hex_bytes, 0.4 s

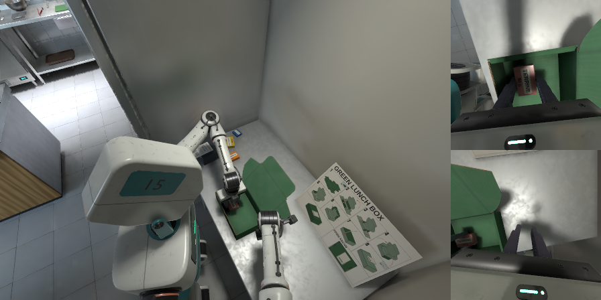R 133 916 242, 11 99 1, 13 0 -99, 29. L -14 1041 474, -3 100 6, 91 0 42, 50. Base. Camera 1066, -3 78 62, 100 4 0

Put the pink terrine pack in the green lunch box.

800800800800800800C6F7F280684680080A802834800800800
